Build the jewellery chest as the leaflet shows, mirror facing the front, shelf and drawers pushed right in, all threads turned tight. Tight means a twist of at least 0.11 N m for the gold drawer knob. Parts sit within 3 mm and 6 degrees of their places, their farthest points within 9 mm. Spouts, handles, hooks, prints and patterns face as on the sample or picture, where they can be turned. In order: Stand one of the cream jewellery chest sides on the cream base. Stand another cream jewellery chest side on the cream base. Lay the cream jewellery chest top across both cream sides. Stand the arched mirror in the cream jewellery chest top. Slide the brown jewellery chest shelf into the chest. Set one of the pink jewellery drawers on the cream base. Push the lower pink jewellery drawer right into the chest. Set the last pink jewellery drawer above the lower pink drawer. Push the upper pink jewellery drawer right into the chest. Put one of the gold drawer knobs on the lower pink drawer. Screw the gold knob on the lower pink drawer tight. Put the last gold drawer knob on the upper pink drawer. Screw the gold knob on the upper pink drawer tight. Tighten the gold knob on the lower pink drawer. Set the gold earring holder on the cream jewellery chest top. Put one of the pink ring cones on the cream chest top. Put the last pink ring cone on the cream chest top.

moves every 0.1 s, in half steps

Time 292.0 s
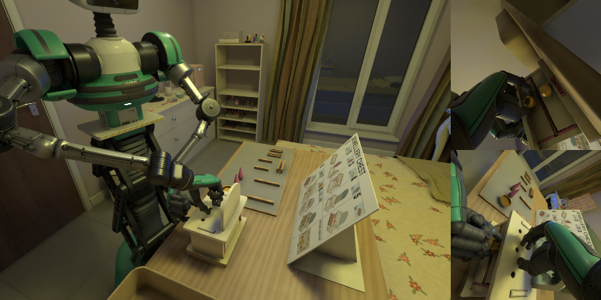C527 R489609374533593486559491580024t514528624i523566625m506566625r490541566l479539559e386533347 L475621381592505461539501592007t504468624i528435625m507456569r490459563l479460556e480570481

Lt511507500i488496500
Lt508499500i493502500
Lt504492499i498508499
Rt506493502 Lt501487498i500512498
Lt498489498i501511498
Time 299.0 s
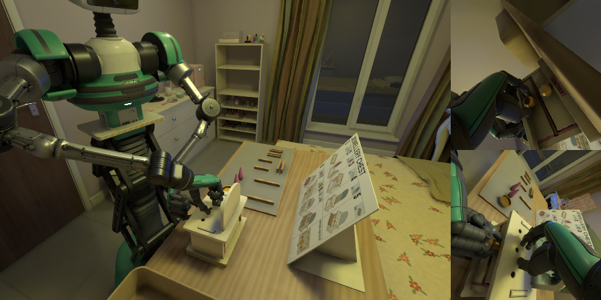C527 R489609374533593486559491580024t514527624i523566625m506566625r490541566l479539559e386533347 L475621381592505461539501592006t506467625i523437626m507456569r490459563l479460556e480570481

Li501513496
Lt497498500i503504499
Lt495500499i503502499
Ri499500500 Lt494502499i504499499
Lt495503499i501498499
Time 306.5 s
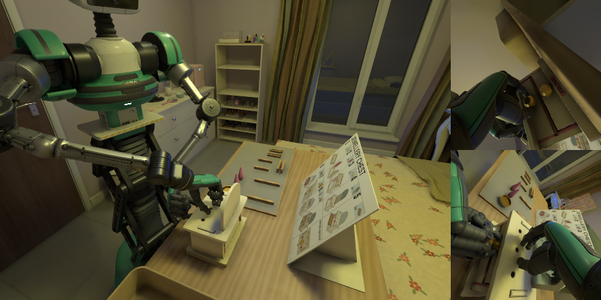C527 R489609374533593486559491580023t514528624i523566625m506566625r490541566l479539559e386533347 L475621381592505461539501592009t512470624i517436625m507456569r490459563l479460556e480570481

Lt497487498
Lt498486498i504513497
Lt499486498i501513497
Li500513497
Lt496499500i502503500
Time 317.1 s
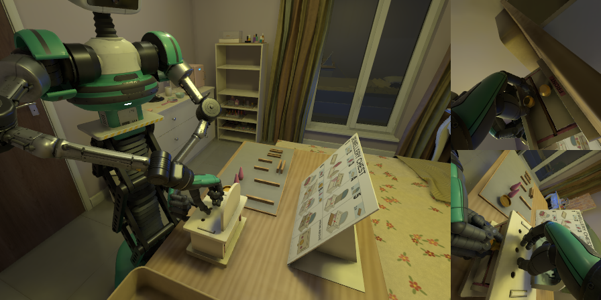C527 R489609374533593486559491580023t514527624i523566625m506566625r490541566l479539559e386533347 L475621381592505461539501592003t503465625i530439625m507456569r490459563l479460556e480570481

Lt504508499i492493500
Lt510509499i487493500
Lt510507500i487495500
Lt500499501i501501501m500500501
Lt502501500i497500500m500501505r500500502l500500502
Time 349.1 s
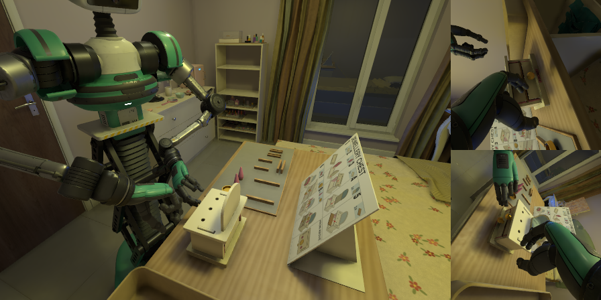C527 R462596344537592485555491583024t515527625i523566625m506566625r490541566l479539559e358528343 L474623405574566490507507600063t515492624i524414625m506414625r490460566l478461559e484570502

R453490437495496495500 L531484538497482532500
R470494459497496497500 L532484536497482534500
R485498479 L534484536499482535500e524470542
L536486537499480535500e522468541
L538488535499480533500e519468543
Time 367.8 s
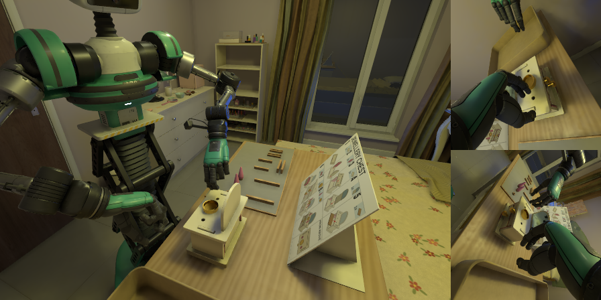C527 R457594337539591484553491584024t515527625i523566625m506566625r490541566l479539559e352556355 L490602397512599497514501599036t515479624i524428626m506428626r490460566l479461560e502546505

L537518593501462498500
L539524592502462499500
L542524590502462499500
L544526591502464499500
L544526591501464498500
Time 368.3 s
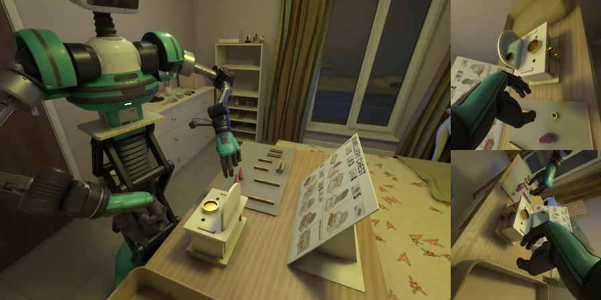C527 R457594337539591484553491584024t515527625i523566625m506566625r490541566l479539559e352556355 L500607421513599502481500598036t515479624i524428626m506428626r490460566l479461560e498543527

L542532582501470498500e484476558
L537536568502476501500
L530536548502486501500
L519530528
L509518513501498498500
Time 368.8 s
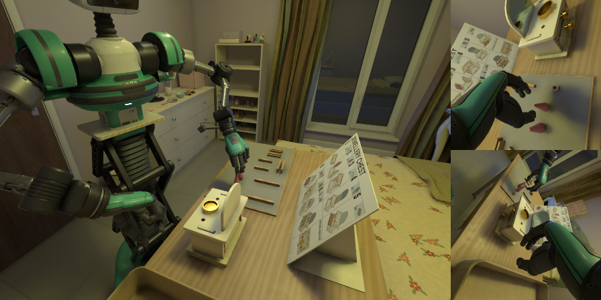C527 R457594337539591484553491584024t515527625i523566625m506566625r490541566l479539559e352556355 L508616436513599505463500593036t515479624i524428626m506428626r490460566l479461560e495540537

hold
hold
hold
L499512498
L499526498
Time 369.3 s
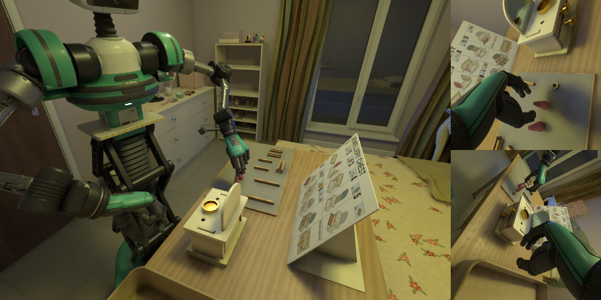C527 R457594337539591484553491584024t515527625i523566625m506566625r490541566l479539559e352556355 L509618437513599505463500593036t515479624i524428626m506428626r490460566l479461560e494540537

L499538498
L499540498
L498540499
L500534500
L500526500
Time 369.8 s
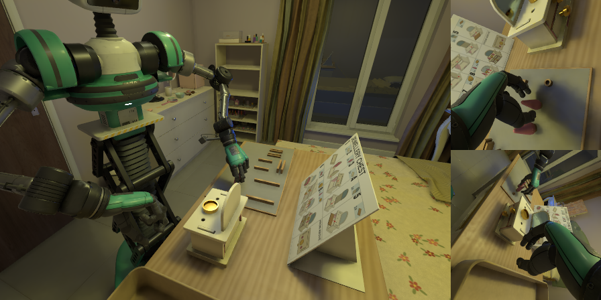C527 R457594337539591484553491584024t515527625i523566625m506566625r490541566l479539559e352556355 L508628436513599506463500593036t515479624i524428626m506428626r490460566l479461560e494545535

L499516502
L500508500
hold
L500500500
hold
Lt500496500i500504500m500503500
Lt500494500i500506500m500505500
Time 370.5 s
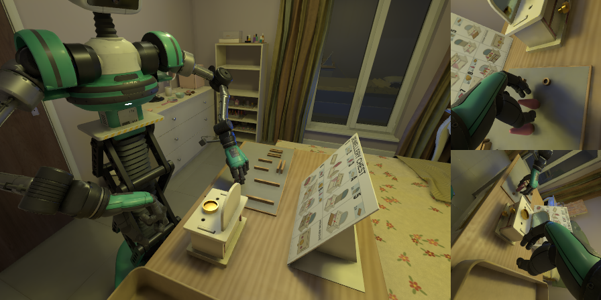C527 R457594337539591484553491584024t515527625i523566625m506566625r490541566l479539559e352556355 L508629436513599505463500593034t515478624i524429626m506428626r490460566l479461560e493546535

Li500506500m500505500
Lt500495500i500506500m500506500
Lt500496500i500506500m500506500
Lt500496500i500506500m500506500
Lt500496500i500506500m500506500
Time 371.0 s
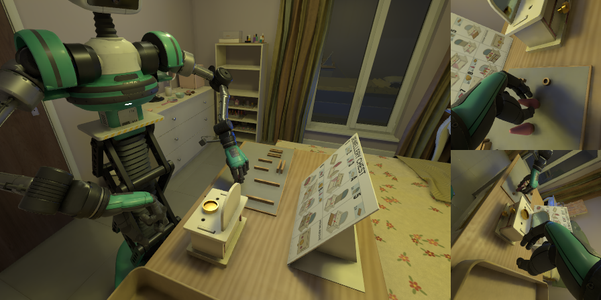C527 R457594337539591484553491584024t515527625i523566625m506566625r490541566l479539559e352556355 L508629436513599505463500593017t515470624i524439626m506438626r490460566l479461560e493546535

Lt500496500i500506500m500506500
Lt500500499i499502500m500506500
Lt501495499i499503499m500502499
Lt501488496i499505497m500503497r500500498l500500498
Lt502482495i499508497m500505496r500500497l500500497
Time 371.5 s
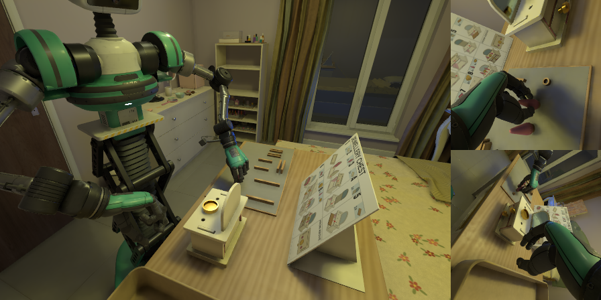C527 R457594337539591484553491584024t515527625i523566625m506566625r490541566l479539559e352556355 L508629436513599505463500593012t515469624i524442626m506442626r490460566l479461560e493546535

Lt501486496i499506498m500505497r500500497
Lr500500497l501500497
Li498507497m499507497r500500497
Lr500500497l501499498
Lt502487496r500500497l500500498
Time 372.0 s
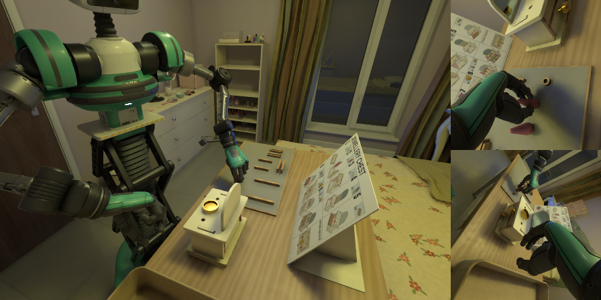C527 R457594337539591484553491584024t515527625i523566625m506566625r490541566l479539559e352556355 L508629436513599505463500593011t514468624i524443625m506441625r490460561l479461556e493546535

Lt502486496i498507498l500500498
Lr500499497l500500498
Lt502485496l500499498
L500496500i498508497m500507497
L500490500t502485495r499499499l500499499
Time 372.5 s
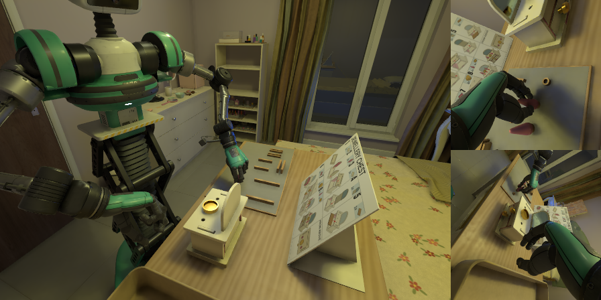C527 R457594337539591484553491584024t515527625i523566625m506566625r490541566l479539559e352556355 L508629436513599505463500593011t514468624i524442626m506441625r491459557l479460552e493546535

L500476500r499499499l500499499
L499460498t502484495m500508496
L494440490500504500500i499509497r500499499l500499499
L487424478500510500500r500498499
L478418461499518502500
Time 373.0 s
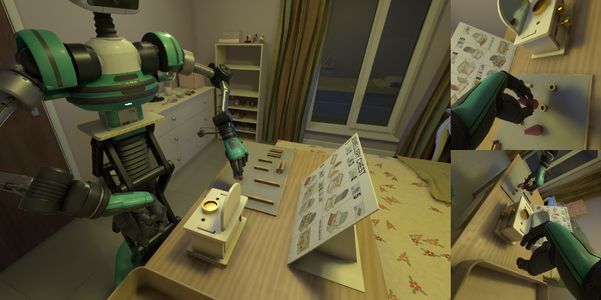C527 R457594337539591484553491584024t515527625i523566625m506566625r490541566l479539559e352556355 L508620435514599505464500593011t514468624i524443625m506441625r490458556l478458551e495542536

L470418444499526502500
L463424432500532500500e524490457
L459434424500534500500
L454452417500536500500
L452466410500536500500t503483494
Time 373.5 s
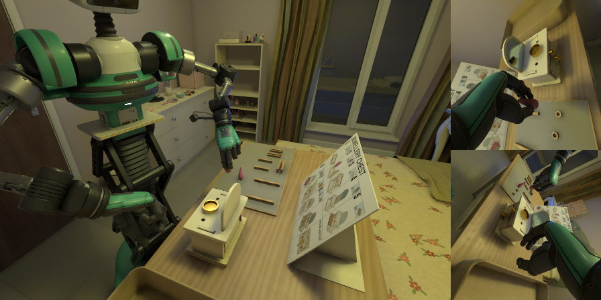C527 R457594337539591484553491584024t515527625i523566625m506566625r490541566l479539559e352556355 L499601419514599501489500599011t514468624i525443625m506441625r490457556l478458551e500541525

L452478402500536500500
L458486397499534502500
L462494396499534502500
L466498395498534499500e500504394
L469500394498532499500
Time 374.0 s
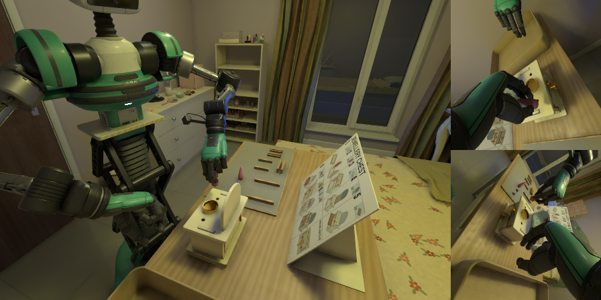C527 R457594337539591484553491584024t515527625i523566625m506566625r490541566l479539559e352556355 L487597391513599497523500597010t515467624i525443626m507441625r490457556l478458551e503544499

L471500395498528499500
L473504403498522499500
L477510419498512499500
L485518442500504500500
L492522462
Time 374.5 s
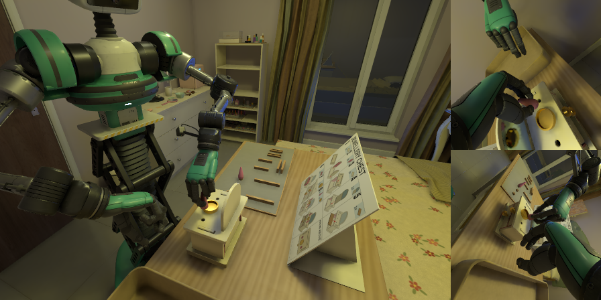C527 R457595337539591484553491584024t515527625i523566625m506566625r490541566l479539559e352556355 L481599368513599495539500592010t515467624i525443626m507441625r490457556l478458551e497545476

L498520479498500499500
L499514489
L499506496
hold
L500500500
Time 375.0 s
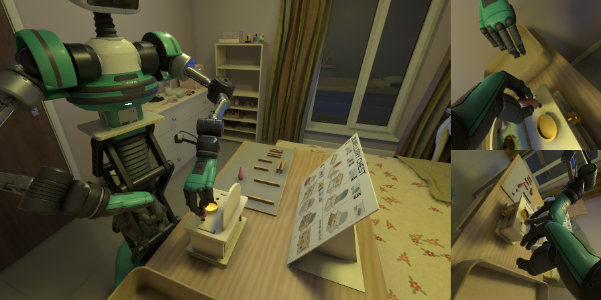C527 R457594337539591484553491584024t515527625i523566625m506566625r490541566l479539559e352556355 L480602365513599494539500592010t515467624i525443626m507441625r490457556l478458551e495547472

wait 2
L500502500
L499504502
L499510502
L499512502
L498514501
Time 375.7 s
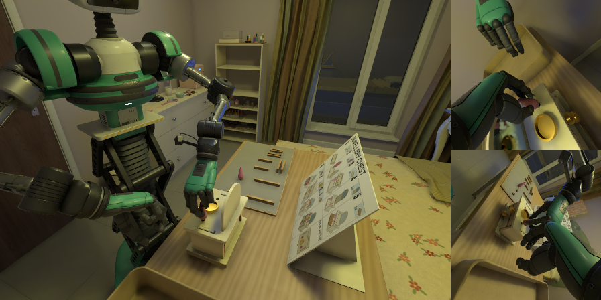C527 R457594337539591484553491584024t515527625i523566625m506566625r490541566l479539559e352556355 L480603365513599494539500592010t515467624i525443626m507441625r490457556l478458551e494547473

L498512501
L499510502
L500508500
hold
Lt504484495i497509497m499509496
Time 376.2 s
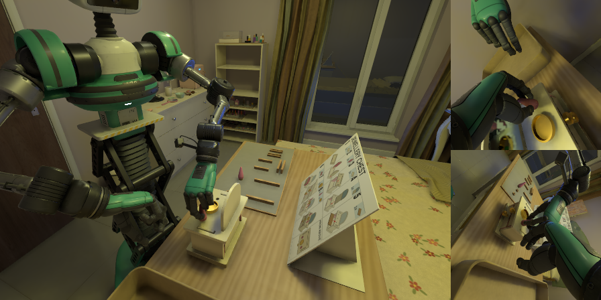C527 R457594337539591484553491584024t515527625i523566625m506566625r490541566l479539559e352556355 L480605365513599494539501592010t515467624i525443626m506441625r490457556l478458551e494548473

hold
hold
L501508502
L501512502
L501518502
